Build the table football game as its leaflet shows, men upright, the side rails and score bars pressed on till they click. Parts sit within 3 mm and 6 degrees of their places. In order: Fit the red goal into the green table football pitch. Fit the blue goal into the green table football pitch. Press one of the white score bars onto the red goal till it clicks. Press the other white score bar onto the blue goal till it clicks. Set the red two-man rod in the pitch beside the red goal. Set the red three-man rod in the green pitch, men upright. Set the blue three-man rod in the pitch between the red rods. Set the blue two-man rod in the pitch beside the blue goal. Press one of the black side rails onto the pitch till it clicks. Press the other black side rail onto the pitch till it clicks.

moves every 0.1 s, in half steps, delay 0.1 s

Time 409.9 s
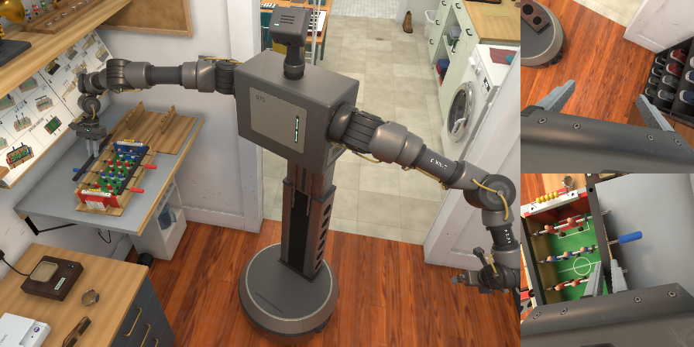C544 R318754536492591459402500519015e372662541 L678797414512590542599491490110e653691422

R496530491
R499512498
hold
hold
R500500500
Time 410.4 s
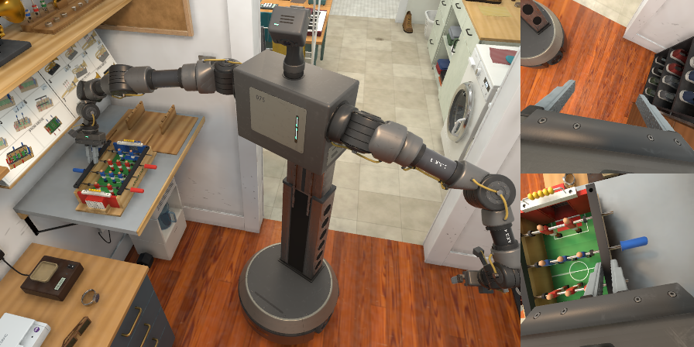C544 R317759534493591459402500518015e373668542 L678797414512590542599491490110e653691422

hold
hold
hold
R501500502
R502502500
R500504500
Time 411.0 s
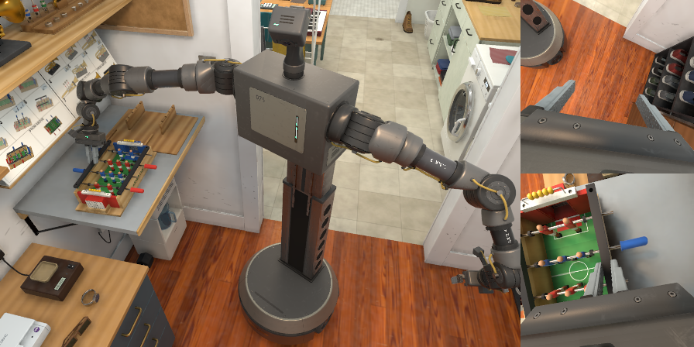C544 R317760534493591459402500518015e373669542 L678797414512590542599491490110e653691422

R500506500
R500506502
R500508500498500501500
R500510500
R500510502
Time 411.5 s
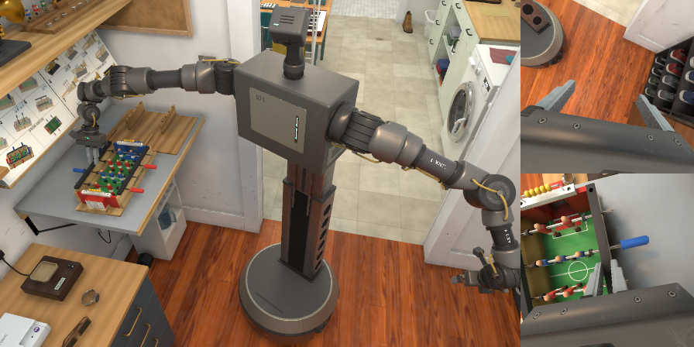C544 R317761534493591458402500518015e373670543 L678797414512590542599491490110e653691422

R500506500
R500504500
R500504500500500500500
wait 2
R500510500
R499518498502500500500
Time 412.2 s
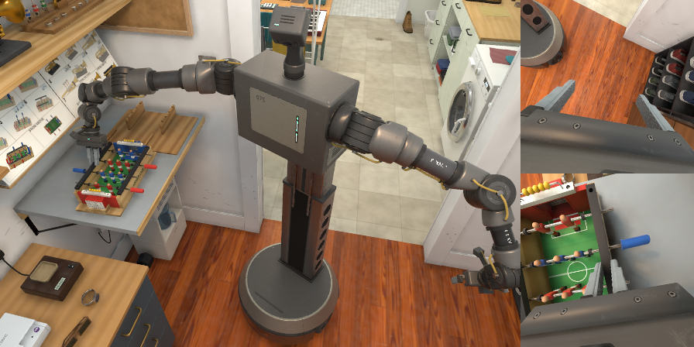C544 R317762534493590458402500518015e373671544 L678797414512590542599491490110e653691422

R499524496504500499500
R499528496
R499530496
R501528496
R500518498
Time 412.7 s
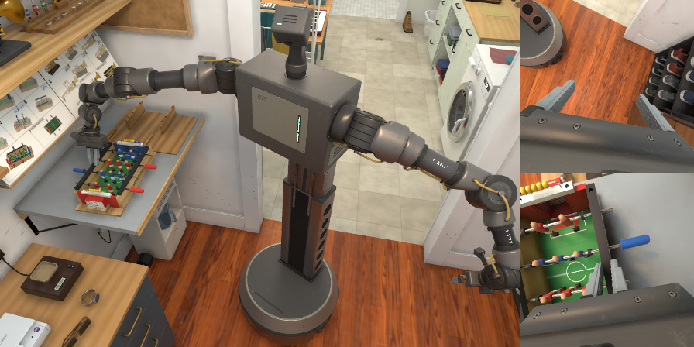C544 R317762534491590458402499518015e373673545 L679798414512590542599492490110e653691422

R500508500501500496500
R500502500
R500496500500500498500
R500496500
hold
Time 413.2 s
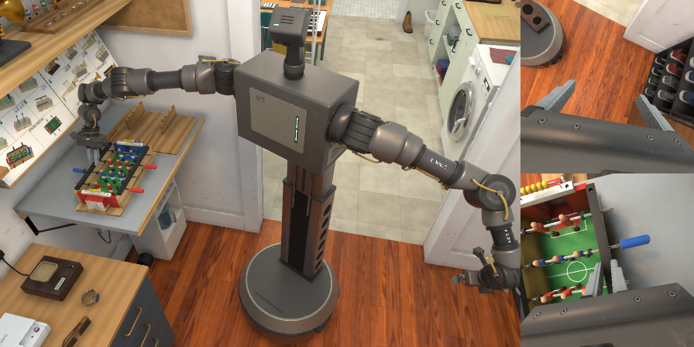C544 R317762534492591458402500518015e373671543 L678797414512590542599491490110e653691422

hold
R500498500
R500500500500500500511
hold
hold
hold
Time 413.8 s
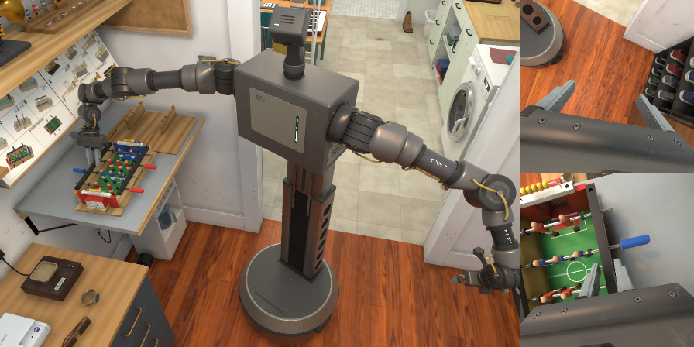C544 R317762534492591458402500518026e373671543 L678797414512590542599491490110e653690422

hold
hold
R502478500
R502458499502500500524
R506446499510502509500
R512446503521504515500
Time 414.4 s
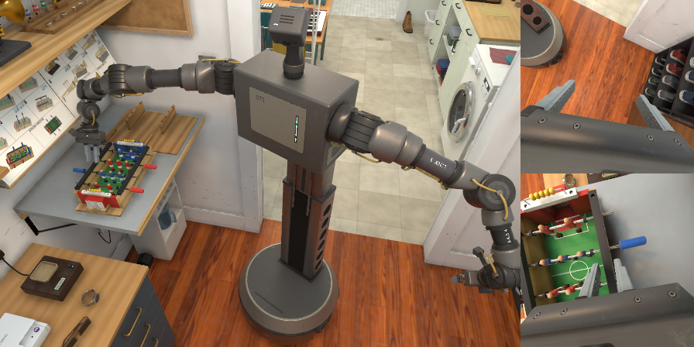C544 R317757534492591459402499518032e372667542 L678797414512590542599491490110e653691422

R518446504526504521500e515420376
R523450506527506523500
R529458507527506523500
R533464510529506523500
R535466510530506521500
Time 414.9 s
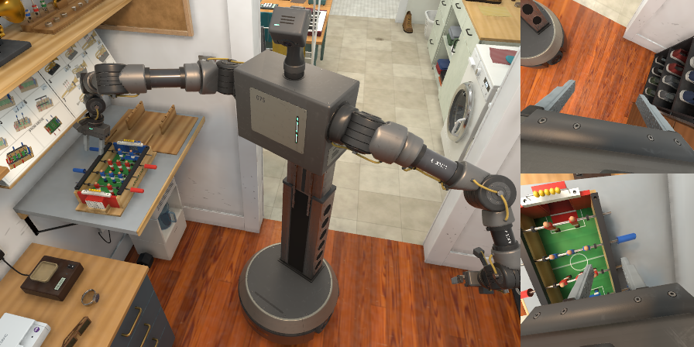C544 R323745535473594480405476520050e376650513 L678797414512590542599491490110e653691422

R537468509528506521500
R536472504521504517500
R534478504514502511500
R520488503507502506500
R507496504504502501500
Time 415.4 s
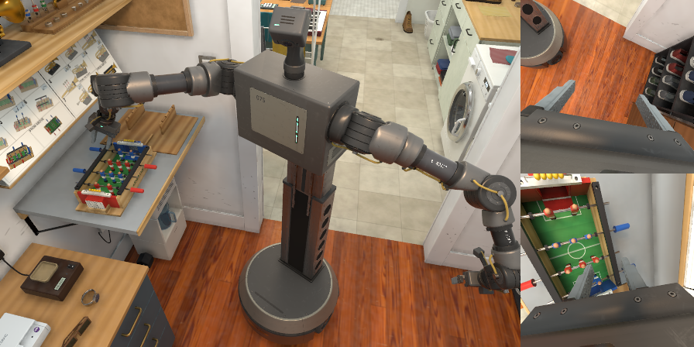C544 R332737537458591499411459517050e386647491 L678797414512590542599491490110e653691422

hold
hold
hold
hold
hold
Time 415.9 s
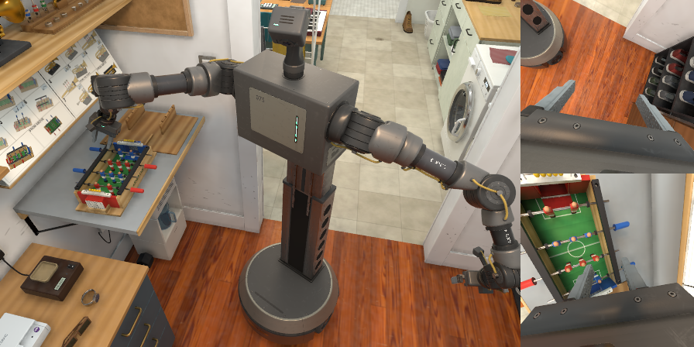C544 R332737537458591500411459517050e387647489 L678797414512590542599491490110e653691422

hold
hold
hold
hold
hold
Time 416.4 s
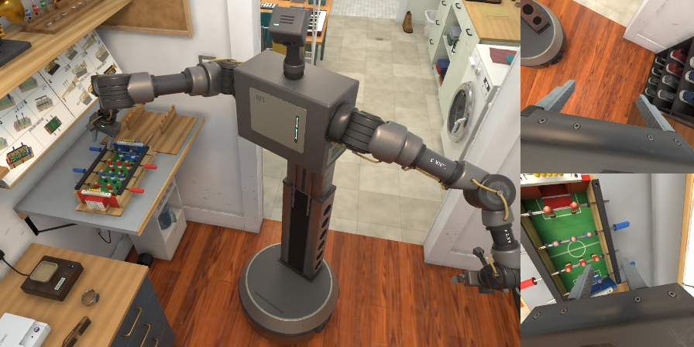C544 R332737537458591500411459517050e387647489 L678797414512590542599491490110e653691422

hold
hold
hold
hold
hold
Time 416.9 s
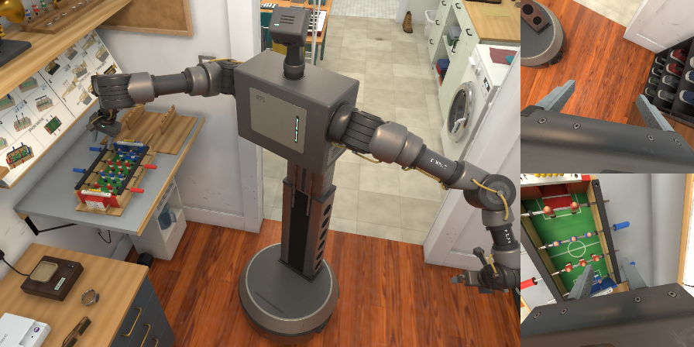C544 R332737537458591500411459517050e387647489 L678797414512590542599491490110e653691422

hold
hold
hold
hold
hold
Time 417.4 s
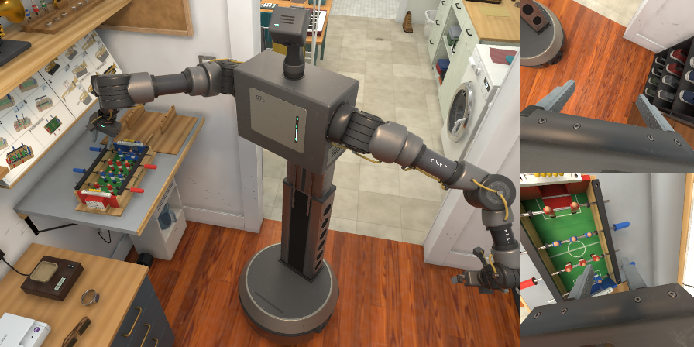C544 R332737537458591500411459517050e387647489 L678797414512590542599491490110e653691422

done
